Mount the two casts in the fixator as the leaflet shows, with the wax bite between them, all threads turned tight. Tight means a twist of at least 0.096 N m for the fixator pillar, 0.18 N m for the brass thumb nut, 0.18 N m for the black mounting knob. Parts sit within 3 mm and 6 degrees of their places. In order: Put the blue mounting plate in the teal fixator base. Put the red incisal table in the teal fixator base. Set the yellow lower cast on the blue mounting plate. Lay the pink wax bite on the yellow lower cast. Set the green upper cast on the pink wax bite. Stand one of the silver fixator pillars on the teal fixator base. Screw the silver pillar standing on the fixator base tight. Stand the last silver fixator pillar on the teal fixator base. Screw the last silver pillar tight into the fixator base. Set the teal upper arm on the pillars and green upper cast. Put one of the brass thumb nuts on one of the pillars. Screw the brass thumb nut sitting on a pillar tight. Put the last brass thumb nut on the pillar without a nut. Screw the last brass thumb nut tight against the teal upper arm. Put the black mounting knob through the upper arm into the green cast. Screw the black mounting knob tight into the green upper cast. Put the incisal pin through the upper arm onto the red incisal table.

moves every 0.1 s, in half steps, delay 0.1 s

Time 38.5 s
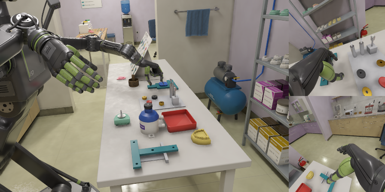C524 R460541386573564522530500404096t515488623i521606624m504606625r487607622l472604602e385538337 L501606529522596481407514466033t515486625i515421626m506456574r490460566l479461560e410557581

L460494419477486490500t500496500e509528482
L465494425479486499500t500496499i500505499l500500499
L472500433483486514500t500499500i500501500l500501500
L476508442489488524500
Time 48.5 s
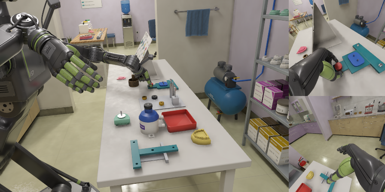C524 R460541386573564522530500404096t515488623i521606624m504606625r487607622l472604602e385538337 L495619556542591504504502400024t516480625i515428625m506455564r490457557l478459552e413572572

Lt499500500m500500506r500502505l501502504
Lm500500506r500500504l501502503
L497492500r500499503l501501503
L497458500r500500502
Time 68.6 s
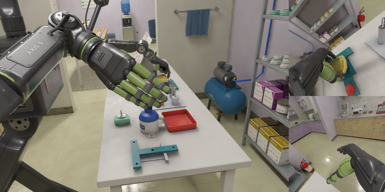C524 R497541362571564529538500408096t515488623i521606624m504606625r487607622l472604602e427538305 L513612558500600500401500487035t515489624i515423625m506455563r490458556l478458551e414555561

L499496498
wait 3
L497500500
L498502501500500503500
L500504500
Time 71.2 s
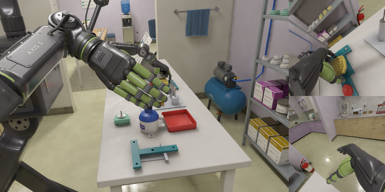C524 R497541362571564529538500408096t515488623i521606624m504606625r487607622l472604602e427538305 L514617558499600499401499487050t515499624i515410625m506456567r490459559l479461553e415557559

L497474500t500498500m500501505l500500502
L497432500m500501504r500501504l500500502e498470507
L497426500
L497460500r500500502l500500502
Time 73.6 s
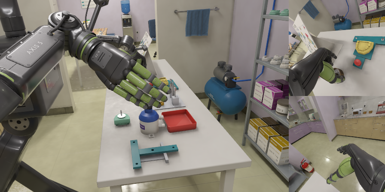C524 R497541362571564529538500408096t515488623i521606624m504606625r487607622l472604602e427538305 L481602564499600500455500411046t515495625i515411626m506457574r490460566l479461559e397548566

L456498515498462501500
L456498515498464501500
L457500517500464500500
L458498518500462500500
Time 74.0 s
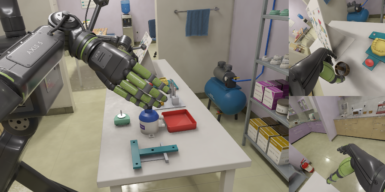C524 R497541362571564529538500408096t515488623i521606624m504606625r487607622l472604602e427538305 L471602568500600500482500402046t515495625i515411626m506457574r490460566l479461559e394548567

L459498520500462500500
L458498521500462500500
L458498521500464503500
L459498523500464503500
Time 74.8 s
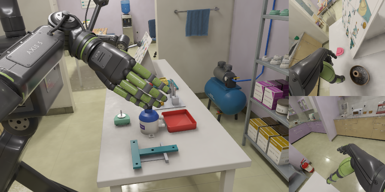C524 R496541362571564529538500408096t515488623i521606624m504606625r487607622l472604602e427538305 L454602578499600500539500408046t515495625i515411626m506457574r490460566l479461559e389546567

L463498527500462500500
L464500529500464500500
L467500529500464500500
L469500532498462501500
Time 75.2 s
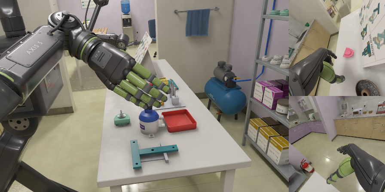C524 R496541362571564529538500408096t515488623i521606624m504606625r487607622l472604602e427538305 L446602585500600500564500423046t515495625i515411626m506457574r490460566l479461559e387545567

L472500535500462500500
L482500538500464500500
L491502540500464500500
L504502540500462500500e537504498
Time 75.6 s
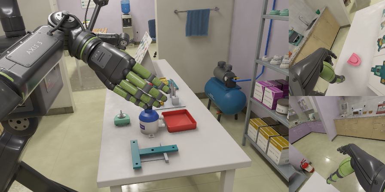C524 R496541362571564529538500408096t515488623i521606624m504606625r487607622l472604602e427538305 L441603593500600500583500445046t515495625i515411626m506457574r490460566l479461559e388546567

L514504540500462500500
L520506535500464500500
L519514531500464500500
L516526523502470499500
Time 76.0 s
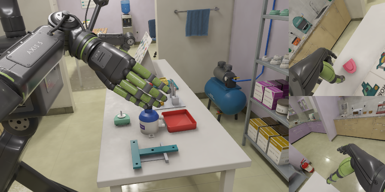C524 R497541362571564529538500408096t515488623i521606624m504606625r487607622l472604602e427538305 L444605602500600499596500471046t515495625i515411626m506457574r490460566l479461559e398548566

L506538511502484499500
L500534503
L497514500
hold
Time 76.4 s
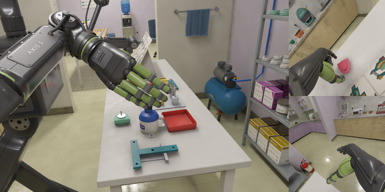C524 R497541362571564529538500408096t515488623i521606624m504606625r487607622l472604602e427538305 L446612604500600500598500482046t515495625i515411626m506457574r490460566l479461559e405552564

hold
hold
L499520506
L499542511501500502500e517510492
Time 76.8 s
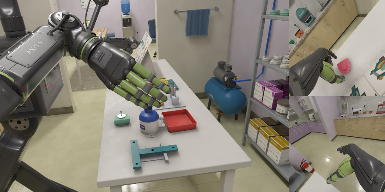C524 R497541362571564529538500408096t515488623i521606624m504606625r487607622l472604602e427538305 L446612605500600500598500481046t515495625i515411626m506457574r490460566l479461559e405552564

L498544507
L498530501
L497514500
hold
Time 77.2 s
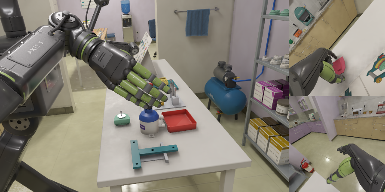C524 R497541362571564529538500408096t515488623i521606624m504606625r487607622l472604602e427538305 L446621606499600500598501481046t515495625i515411626m506457574r490460566l479461559e409554562

L499496498
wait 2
L499498498
hold
L497498497
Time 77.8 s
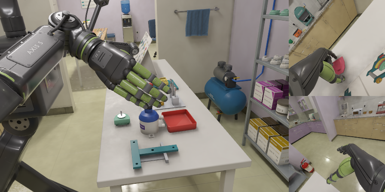C524 R497541362571564529538500408096t515488623i521606624m504606625r487607622l472604602e427538305 L446621606499600500598501481046t515495625i515411626m506457574r490460566l479461559e409555562

hold
L499498498
hold
hold
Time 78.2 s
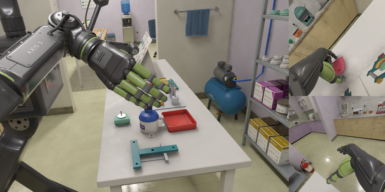C524 R497541362571564529538500408096t515488623i521606624m504606625r487607622l472604602e427538305 L446621606499600500598501481046t515495625i515411625m506457574r490460566l479461559e409555562

hold
Li500501500
L499500498
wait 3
Li499501500
hold
hold
Lt500496500i500505500
hold
Lt500496500i500505500
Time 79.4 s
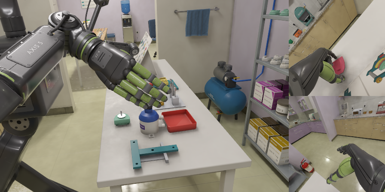C524 R497541362571564529538500408096t515488623i521606624m504606625r487607622l472604602e427538305 L446622606499600501598501481044t515493625i515412625m506457574r490460566l479461559e409555562

Lt500496500i500506500
L499500498
Lt500497500i500506500
L499500498499500498500t500497500i501506500
Lt500497500
Lt500497500i501506500
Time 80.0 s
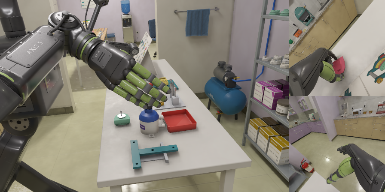C524 R496541362571564529538500408096t515488623i521606624m504606625r487607622l472604602e427538305 L446622606499600500598501481036t515488625i514417625m506457574r490460566l479461559e409555562

Lt500497500
Lt500501500i500501500
L500498500t500497500i500505500m500500499r500500499
Lt501494499i501508500m500500497r500500497l500500497
L499500498l501500497
L499500498t500493499i501508499m500500497r500500497
Lm500500497r500500497l501499498
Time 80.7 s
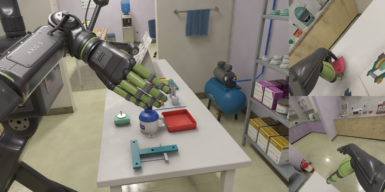C524 R497541362571564529538500408096t515488623i521606624m504606625r487607622l472604602e427538305 L446621606499600500598501481033t515485624i515419625m506457572r490460564l479461557e409555562

Lm500500497r500500497l500500498
Lm500500497r500500497l500500498
Li501508500m500500497r500499497l500500498
hold
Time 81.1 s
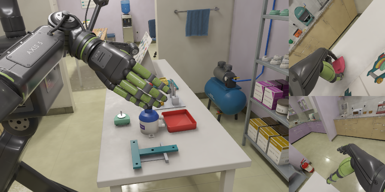C524 R496541362571564529538500408096t515488623i521606624m504606625r487607622l472604602e427538305 L446622606499600500598501481032t515485624i515419625m506457568r490460560l479461555e409555562

Lm500499498l500499499
L499494498
L499482498m500499498r499499499l500499499
L499468498500504500500
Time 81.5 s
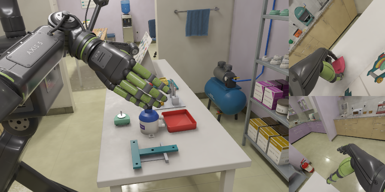C524 R497541362571564529538500408096t515488623i521606624m504606625r487607622l472604602e427538305 L446621606499600500598501481033t515485624i515419625m506456565r490459558l479460553e409555562

L499458493500512500500
L503456485502520499500
L508458475502530499500
L512462467500536500500
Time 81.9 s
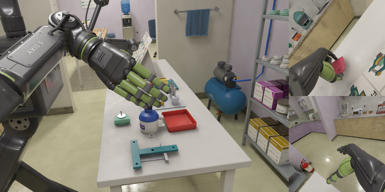C524 R497541362571564529538500408096t515488623i521606624m504606625r487607622l472604602e427538305 L446614605500600500596500473033t515486624i515420625m506455564r490458558l478459552e405551564

L512464464500536500500
L515464465500536500500
L515464465500538500500
L514466463500538500500
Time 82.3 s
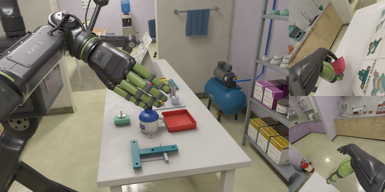C524 R497541362571564529538500408096t515488623i521606624m504606625r487607622l472604602e427538305 L450606597500600500585500447033t515486624i515420625m506455564r490458558l478459552e399548566

L514466463500536500500t501493500r500499499
L515466465500536500500
L515466465500538500500
L517468463500538500500
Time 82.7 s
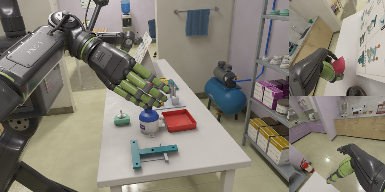C524 R497541362571564529538500408096t515488623i521606624m504606625r487607622l472604602e427538305 L454599590500600500567500425033t515486624i515420625m506455564r490458557l478459552e395546567

L520470464500536500500
L522472464500536500500
L525474464500536500500
L527476463500538500500
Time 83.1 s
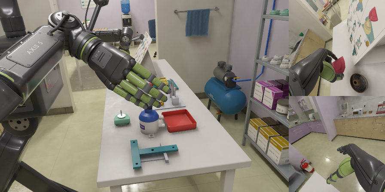C524 R497541362571564529538500408096t515488623i521606624m504606625r487607622l472604602e427538305 L458593582500600500542501409033t515486625i515420625m506455564r490458557l478459552e394545567

L528478465500538500500
L529480466499536498500
L531484465499536498500
L534486465502538499500e510494500
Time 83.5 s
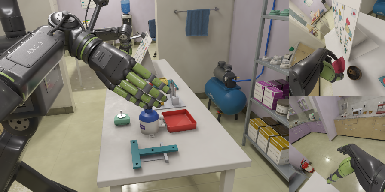C524 R497541362571564529538500408096t515488623i521606624m504606625r487607622l472604602e427538305 L465588574500600500515500401033t515486625i515420625m506455564r490458557l478459552e395545567

L535488467502538499500e512492498
L536490468500536500500
L539492469500536500500
L537494470499538498500
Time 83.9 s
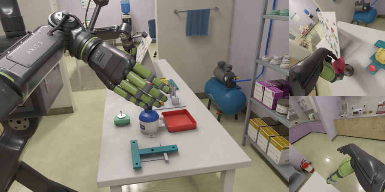C524 R497541362571564529538500408096t515488623i521606624m504606625r487607622l472604602e427538305 L473586567499600500486500401033t515486625i515420625m506455564r490458557l478459552e398544566

L537496470499538498500
L539498472502536499500
L541498475502536499500
L542500476500538500500
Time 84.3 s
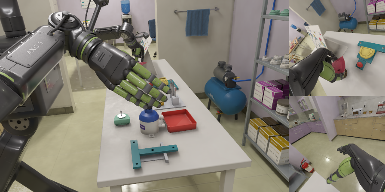C524 R497541362571564529538500408096t515488623i521606624m504606625r487607622l472604602e427538305 L482586560500600500459500409033t515486625i515420625m506455564r490458557l478459552e401544566

L541502477500538500500
L542502479500536497500
L543504483500536497500
L544508488499536498500
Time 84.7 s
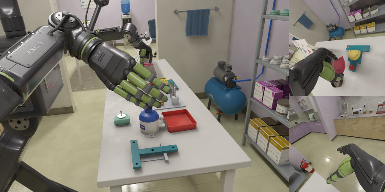C524 R497541362571564529538500408096t515488623i521606624m504606625r487607622l472604602e427538305 L492587555500600500434500424033t515486625i515420625m506455564r490458557l478459552e405545565

L543512493500536500500
L542516502502538499500
L540520511500538497500e510502497
L537522517500536497500e510500497
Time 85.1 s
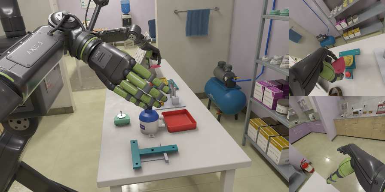C524 R497541362571564529538500408096t515488623i521606624m504606625r487607622l472604602e427538305 L503590554499600500416500446033t515486625i515420625m506455564r490458557l478459552e409547563

L535522521500536497500
L532526521502538499500
L527532517502538499500
L518538513500528500500
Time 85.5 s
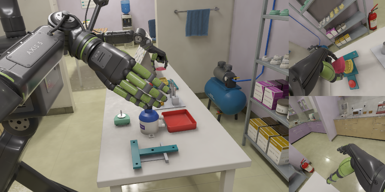C524 R496541362571564529538500408096t515488623i521606624m504606625r487607622l472604602e427538305 L511596558500600500404500472033t515486625i515420625m506455564r490458557l478459552e412548562

L508544507500514500500
L498534501
L497514500
Lt502492499i500507499
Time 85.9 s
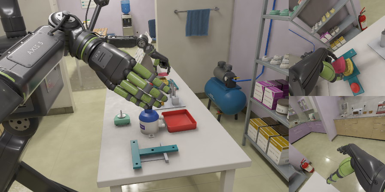C524 R497541362571564529538500408096t515488623i521606624m504606625r487607622l472604602e427538305 L514605560500600500401499486033t515486625i515420625m506455564r490458557l478459552e414551561

hold
hold
L498506491502502499500
L500512484t499493499
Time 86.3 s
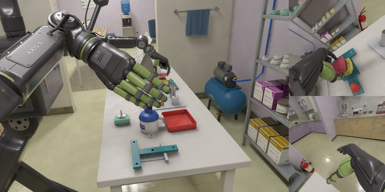C524 R497541362571564529538500408096t515488623i521606624m504606625r487607622l472604602e427538305 L514605560500600500401500486033t517485624i515420625m506455564r490458557l478459552e414551561

L500508490500502500500
hold
hold
hold
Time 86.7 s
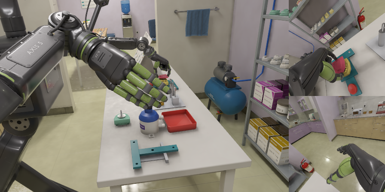C524 R497541362571564529538500408096t515488623i521606624m504606625r487607622l472604602e427538305 L514607558500600500401500487033t516486624i515420625m506455564r490458557l478459552e414552561

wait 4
L497498500
L497500500
L497502500501500502500
L497504500
L499506498
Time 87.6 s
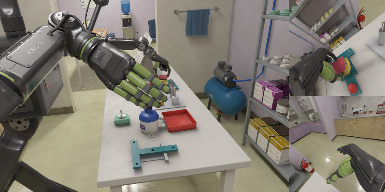C524 R497541362571564529538500408096t515488623i521606624m504606625r487607622l472604602e427538305 L514608558499600501401499487033t516486624i515420625m506455564r490458557l478459552e414552561

L499508498
L499506498
L497506500
L497506500
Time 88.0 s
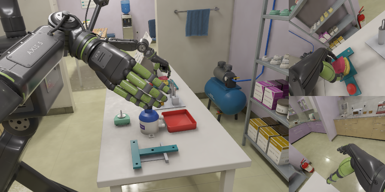C524 R497541362571564529538500408096t515488623i521606624m504606625r487607622l472604602e427538305 L514610558499600501401499487033t516486624i515420625m506455564r490458557l478459552e414553561

L497504500
hold
L497498500
hold
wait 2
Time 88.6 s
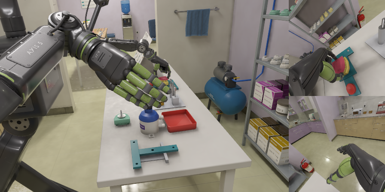C524 R497541362571564529538500408096t515488623i521606624m504606625r487607622l472604602e427538305 L513611558499600501401499487033t515485624i515419625m506455564r490458557l478459552e414553561

hold
Lt499493500i501508500
hold
Lt499497500i500504500
Lt501500500i500500499
Lt501502500i500498500
Lt500504500i500496500
Lt500509500i500493501m500501503r500500502l500500502
Lt500507500i500495500m500501506r500501504l500501504
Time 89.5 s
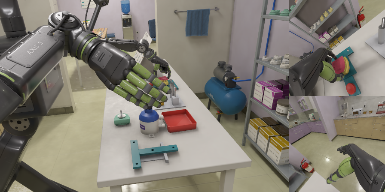C524 R497541362571564529538500408096t515488623i521606624m504606625r487607622l472604602e427538305 L513611558499600501401499487038t516488625i515416625m506455564r490458557l478459552e414553561

Lt500504500i500498500m500501507r500501503l500501503
Lm500500506r500503504
L499470498m500500504r500502504l500500502
L499428498l500500503
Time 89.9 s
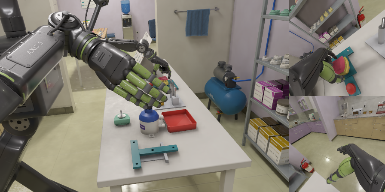C524 R497541362571564529538500408096t515488623i521606624m504606625r487607622l472604602e427538305 L513611558499600501401499487045t515494625i515412625m506457572r490460562l478460556e414553561

L497426500r500500502l501500502
L497464500m500500501r500499502l501500502
L499492498
hold
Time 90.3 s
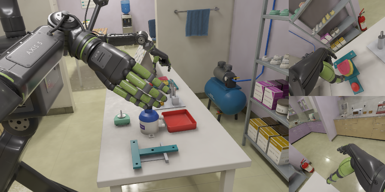C524 R496541362571564529538500408096t515488623i521606624m504606625r487607622l472604602e427538305 L513600558499600501401499487045t515494625i515412625m506457574r490460565l479460559e414550561

Ll500501501
hold
L497494497500502500500t499504500i500496500
L492482491500506500500
